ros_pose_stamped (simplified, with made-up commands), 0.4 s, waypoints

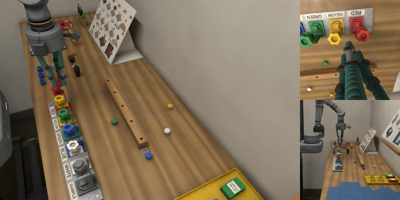R 334 146 176, 1 -1 -100, -60 80 -1, 21. Base. Camera 318 -529 672, 36 63 -69, 89 -46 4
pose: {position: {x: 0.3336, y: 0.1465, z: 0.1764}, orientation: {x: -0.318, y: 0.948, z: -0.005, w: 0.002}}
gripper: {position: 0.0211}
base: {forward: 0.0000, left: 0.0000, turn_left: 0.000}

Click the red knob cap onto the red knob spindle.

pose: {position: {x: 0.3150, y: 0.1828, z: 0.1612}, orientation: {x: -0.350, y: 0.937, z: 0.000, w: 0.001}}
gripper: {position: 0.0003}
